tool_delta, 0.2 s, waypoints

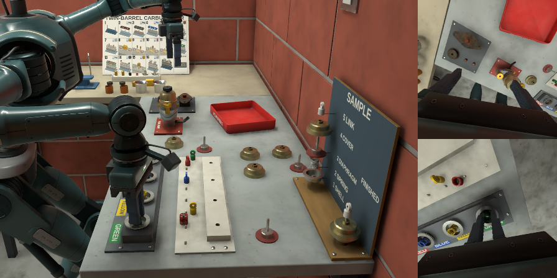R -141 455 649, 1 100 0, -14 1 -99, 17. L -119 299 1333, 0 100 0, 30 0 -96, 110. Base. Camera 504, 0 41 91, 100 0 0

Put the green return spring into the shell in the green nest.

R500500500500500500511 L500500500 B500500500
